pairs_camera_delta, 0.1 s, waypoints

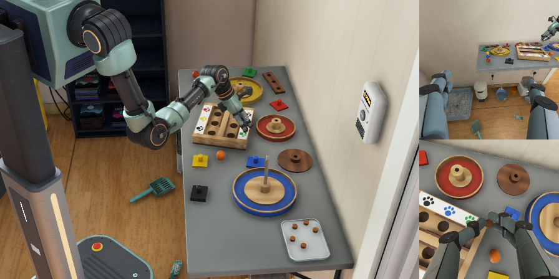R 127 -50 1814, 47 67 57, 27 51 -82, 6, tips 0 -14 146, 12 6 146, -12 13 147. L -425 -406 2116, 94 25 23, -1 69 -73, 126, tips 0 75 145, 12 -74 147, -12 -74 147. Base. Camera 1213, 0 -78 -63

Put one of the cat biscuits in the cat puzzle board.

R: position x=-46 y=-10 z=+55 rotation rx=+0.1 ry=+0.1 rz=+0.2 grip=-6 thumb thumb_x=+0 thumb_y=+2 thumb_z=-1 index index_x=+0 index_y=+0 index_z=+0 middle middle_x=+0 middle_y=-4 middle_z=-2 | L: position x=+0 y=+0 z=+0 rotation rx=+0.1 ry=+0.1 rz=+0.0 | base forward=+0 left=+0 turn_left=+0.0
